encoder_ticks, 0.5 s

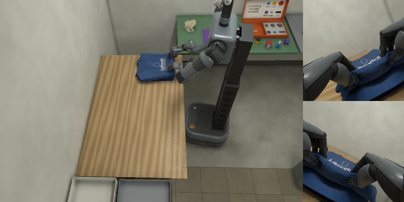R joints -27 26 -22 97 -28 9 54, 433 -188 88, 44 36 -82, 84 16 52, 2, tips 16 34 125, 24 52 125, 6 54 126, -13 48 121. L joints 44 16 -117 86 -27 -91 145, 407 -66 87, 53 -17 -83, -84 -16 -51, 4, tips 16 -35 125, 24 -55 126, 6 -55 126, -13 -49 122. Torso joints 838. Base. Camera 167 1461 1758, 16 -56 -81, -97 -22 -5
1743,2345,1792,3151,1734,2154,2663,2,16,34,125,24,52,125,6,54,126,-13,48,121,2548,2233,721,3026,1738,1009,3698,4,16,-35,125,24,-55,126,6,-55,126,-13,-49,122,838,0,0,2048

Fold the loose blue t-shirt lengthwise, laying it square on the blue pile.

1791,2446,1741,3221,1760,2043,2746,0,21,69,110,23,33,117,6,43,120,-13,44,119,2592,2288,758,3119,1781,1029,3664,0,21,-70,109,23,-35,117,6,-44,120,-12,-44,119,838,0,0,2048
